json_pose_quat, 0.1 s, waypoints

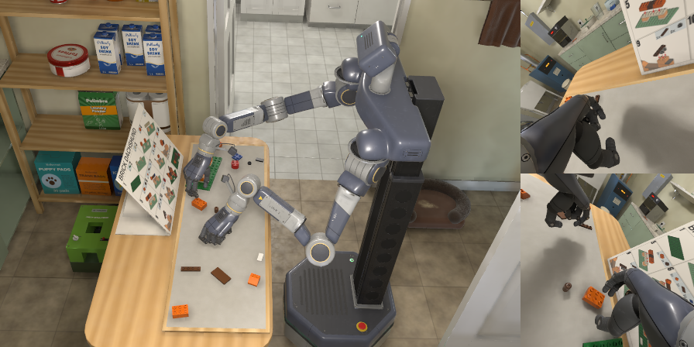R 616 57 930, -1 0 -100, 58 82 -1, 42, tips 15 18 124, 24 75 126, 7 75 126, -10 40 66, -22 39 59. L 542 273 911, 0 0 -100, -83 -56 0, 23, tips 17 -21 106, 16 -73 108, 6 -43 74, -10 -41 66, -21 -39 59. Base. Camera 439 1408 2253, -2 -74 -67, -100 -1 4
{"right": {"position": [0.616, 0.057, 0.930], "rotation": [0.006, -0.302, -0.953, 0.004], "gripper": 0.042, "thumb": [0.015, 0.018, 0.124], "index": [0.024, 0.075, 0.126], "middle": [0.007, 0.075, 0.126], "ring": [-0.010, 0.040, 0.066], "little": [-0.022, 0.039, 0.059]}, "left": {"position": [0.542, 0.273, 0.911], "rotation": [0.001, 0.884, -0.468, 0.002], "gripper": 0.023, "thumb": [0.017, -0.021, 0.106], "index": [0.016, -0.073, 0.108], "middle": [0.006, -0.043, 0.074], "ring": [-0.010, -0.041, 0.066], "little": [-0.021, -0.039, 0.059]}, "base": [0.000, 0.000, 0.000]}

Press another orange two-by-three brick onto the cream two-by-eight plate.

{"right": {"position": [0.616, 0.083, 0.917], "rotation": [0.002, -0.307, -0.952, 0.000], "ring": [-0.010, 0.040, 0.065], "little": [-0.021, 0.039, 0.058]}, "left": {"position": [0.521, 0.381, 0.900], "rotation": [0.002, 0.924, -0.382, 0.000], "thumb": [0.017, -0.021, 0.107], "middle": [0.006, -0.044, 0.073]}}
